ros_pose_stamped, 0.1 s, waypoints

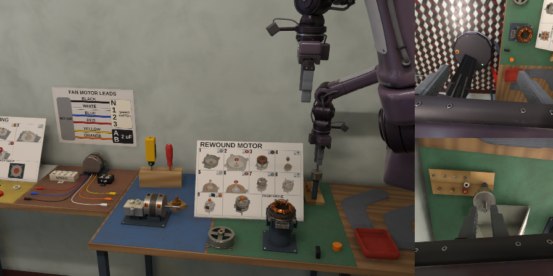R 461 -523 989, 0 0 -100, -61 80 0, 20. L 343 20 1396, 0 0 -100, 41 -91 0, 110. Base. Camera 20 895 1606, 54 -77 -35, -82 -57 0
right_pose: {position: {x: 0.4606, y: -0.5228, z: 0.9888}, orientation: {x: -0.320, y: 0.948, z: -0.001, w: 0.002}}
right_gripper: {position: 0.0203}
left_pose: {position: {x: 0.3428, y: 0.0205, z: 1.3957}, orientation: {x: -0.978, y: -0.208, z: 0.000, w: 0.002}}
left_gripper: {position: 0.1100}
base: {forward: 0.0000, left: 0.0000, turn_left: 0.000}

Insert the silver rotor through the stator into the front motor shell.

right_pose: {position: {x: 0.4606, y: -0.5225, z: 0.9612}, orientation: {x: -0.318, y: 0.948, z: -0.002, w: -0.001}}
left_pose: {position: {x: 0.3426, y: 0.0210, z: 1.3963}, orientation: {x: -0.979, y: -0.203, z: 0.000, w: 0.002}}
base: {forward: -0.0001, left: -0.0003, turn_left: 0.000}
